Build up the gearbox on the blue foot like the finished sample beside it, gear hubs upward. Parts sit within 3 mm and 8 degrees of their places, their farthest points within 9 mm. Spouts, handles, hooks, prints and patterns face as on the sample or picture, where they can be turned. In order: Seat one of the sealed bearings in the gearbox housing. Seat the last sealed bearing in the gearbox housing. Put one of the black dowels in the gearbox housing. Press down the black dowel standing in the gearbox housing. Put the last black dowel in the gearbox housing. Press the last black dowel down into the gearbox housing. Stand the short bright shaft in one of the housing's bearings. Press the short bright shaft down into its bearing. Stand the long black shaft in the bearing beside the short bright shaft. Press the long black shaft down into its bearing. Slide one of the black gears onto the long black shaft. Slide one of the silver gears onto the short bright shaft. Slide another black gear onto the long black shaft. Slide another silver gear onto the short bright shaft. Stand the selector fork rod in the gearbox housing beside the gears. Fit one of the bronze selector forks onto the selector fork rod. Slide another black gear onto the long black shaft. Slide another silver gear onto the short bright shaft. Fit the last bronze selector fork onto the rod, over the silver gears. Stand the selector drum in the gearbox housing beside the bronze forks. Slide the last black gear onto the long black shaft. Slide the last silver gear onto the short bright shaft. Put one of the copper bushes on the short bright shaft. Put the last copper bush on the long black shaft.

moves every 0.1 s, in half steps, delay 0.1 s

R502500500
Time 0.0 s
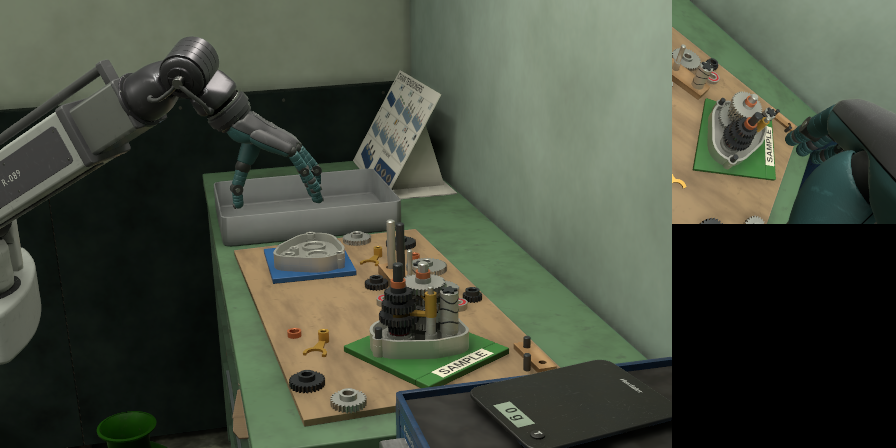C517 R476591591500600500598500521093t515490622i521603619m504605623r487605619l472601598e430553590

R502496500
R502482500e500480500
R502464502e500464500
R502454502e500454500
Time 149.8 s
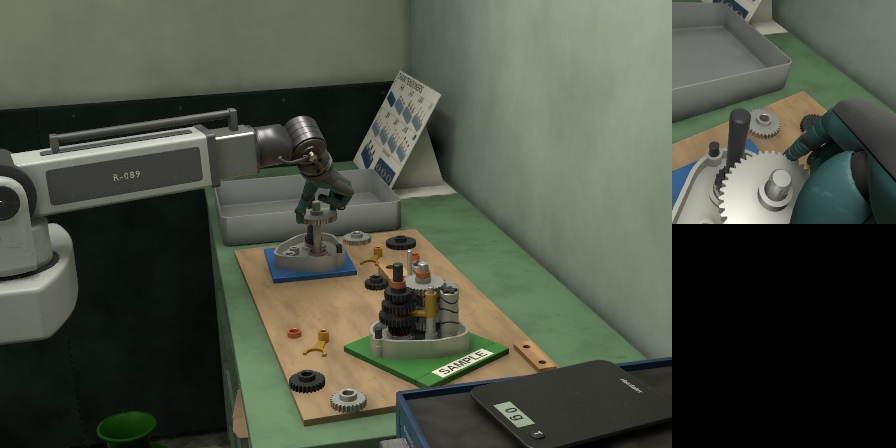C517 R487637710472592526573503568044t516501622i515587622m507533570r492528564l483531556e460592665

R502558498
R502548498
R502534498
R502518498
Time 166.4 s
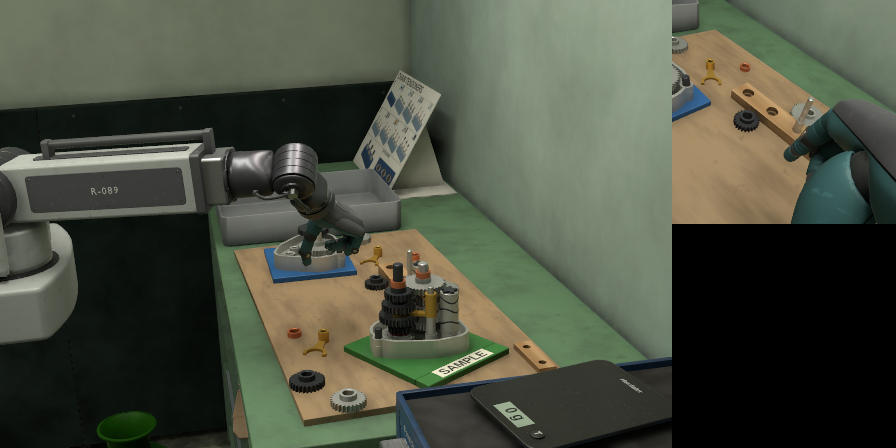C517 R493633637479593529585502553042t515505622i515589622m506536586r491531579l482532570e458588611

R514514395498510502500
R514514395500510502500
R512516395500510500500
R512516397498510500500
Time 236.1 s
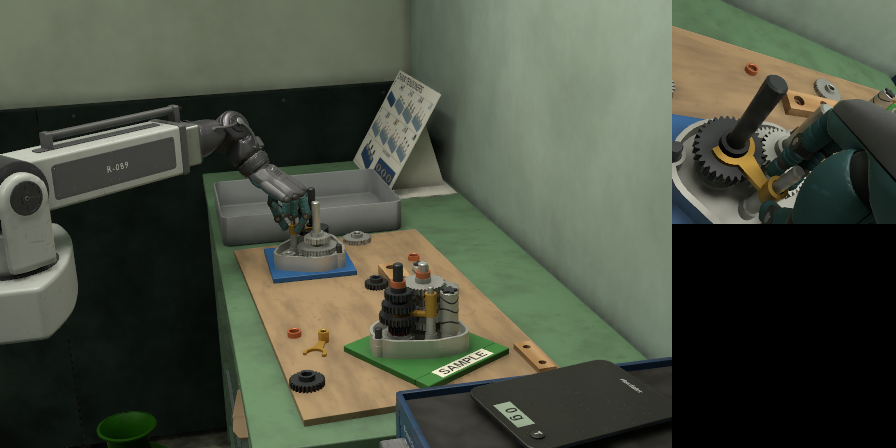C517 R472642714504599509593499463018t515531622i524565623m506564623r492529570l483530561e427593697

R504446500r500501503
R502436500r500501503l500501505
R502442500l500502504
R502454498r500501502l500501502
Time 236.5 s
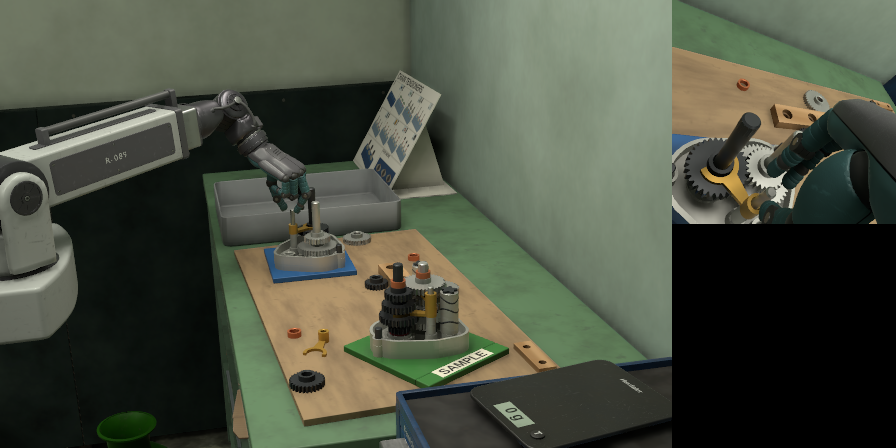C517 R472630714504599510593499463018t515531622i524565623m507564623r492530577l482531568e427585698

R502474498l500501502
hold
hold
hold
hold
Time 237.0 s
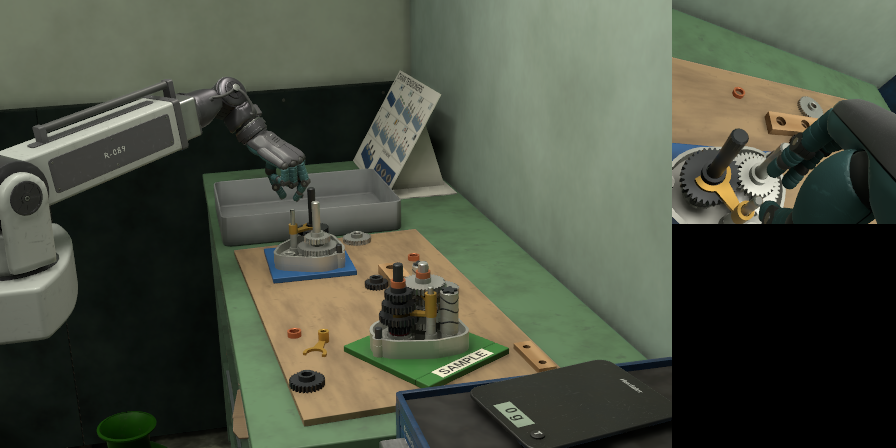C517 R472626714504599509593499463018t515531622i524565623m507564623r492531578l482532570e427580698

Rt500495501i499506500m499497499
Rt500483503i498519500m499490494
Rt500469502i495530498m499480480
Rt501467500i496532496m500477471
Rt501475498i495522495m501484474
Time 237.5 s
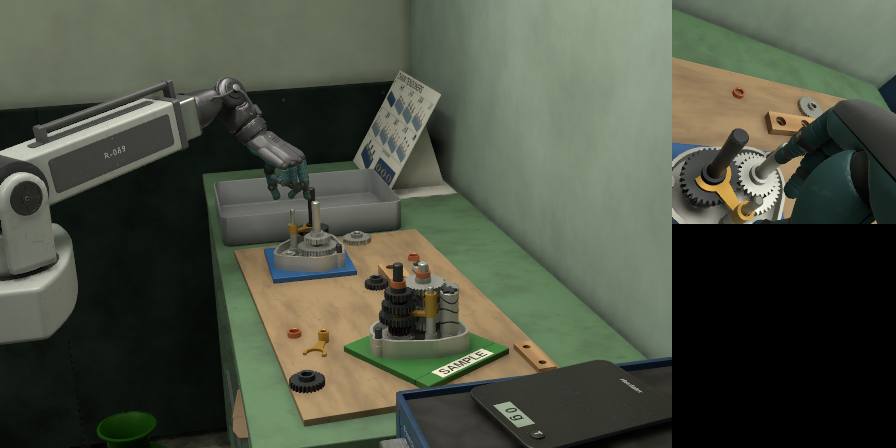C517 R472626714504599509593499463043t515510625i521587623m505550611r492531578l482532570e427580698

Rt500485497i495511496m501492483
Ri497504498m500496491
hold
R504496498t500501500i500498501
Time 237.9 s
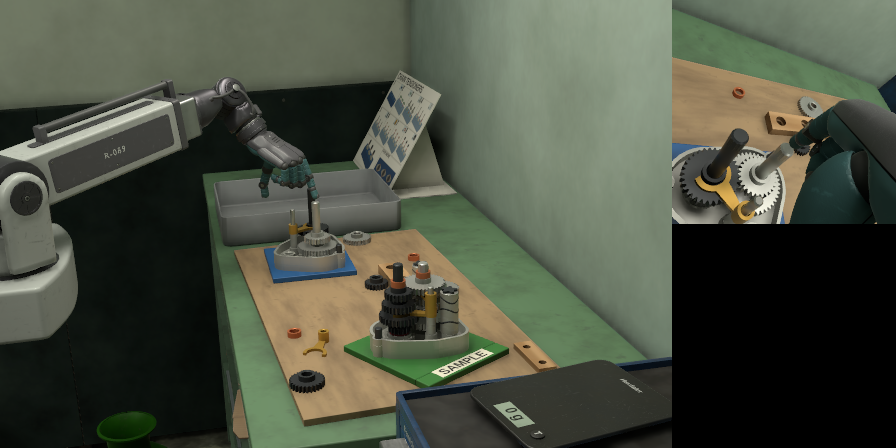C517 R472626714504599509593499463064t515491622i516603619m506537588r492531578l482532570e427580698

R504476498498500502500t500505500i499495501
R504450498494500502500t500509500i499492502
R505424492492496505500t500511500i499491502
R511408483490490505500t500505500i500494502
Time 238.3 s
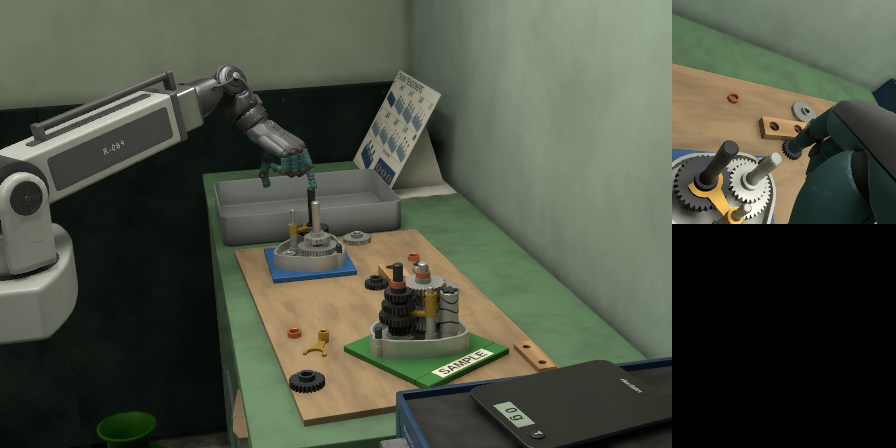C517 R473618714503600507593499463055t515497622i515597620m506536587r492531578l482532570e428575699

R518406469488482505500t500505500i500495501
R523414454486476505500i501504499
R528436442488468503500t500511500i500497501m501499498r500499498l500500499
R531460435492464503500t500501500i500501500m501500500r500500499l500500501
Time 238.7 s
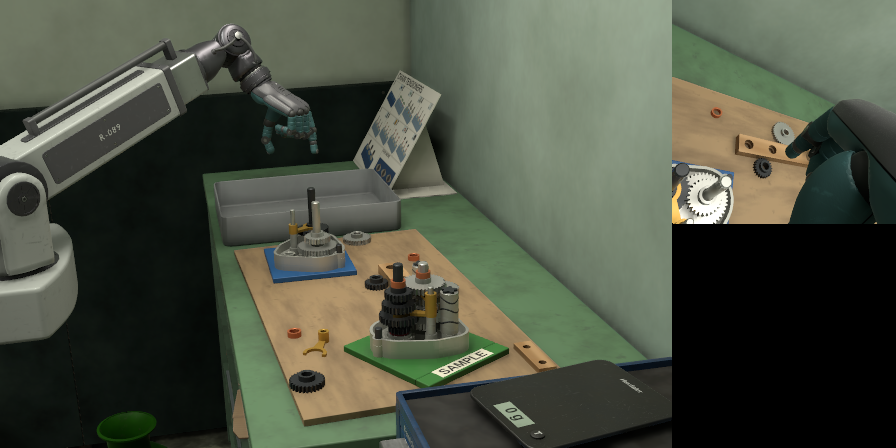C517 R476599706499600498597500477047t515503622i515594621m506536587r492531578l482532570e432559694

R531482432494464502500t500501500i500498501
R533496431496464500500t500497500m500501501
R531502432498462500500t500501500i500497501
R531504430498462500500t500510500i500489502m500499497r500499497l501500498
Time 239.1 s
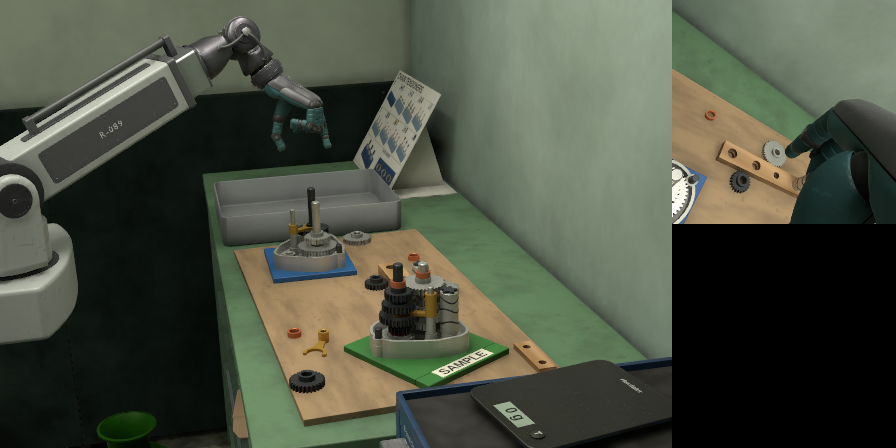C517 R483595692499600494600501505044t515505622i515593622m507536587r492531578l482532570e436554678

R531506428498464498500t500499500i500499500m499500500r499500500l500501500
R531508426498462498500i500501500
R530508418498462500500m500501501r500500501
R529508410498464500500
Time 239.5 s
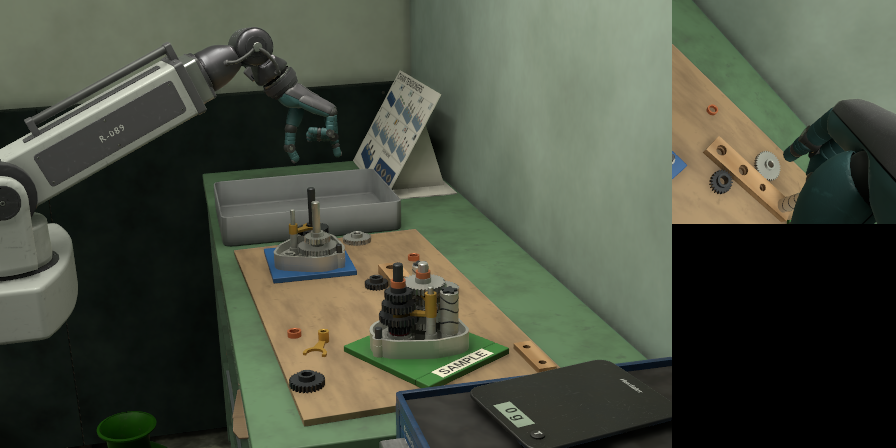C517 R489597676502600493594501534042t515506622i515590622m506536587r491531578l482532570e442556660

R525510402500466500500
R522510396500470502500
R516510393500476504500
R512510391502482504500
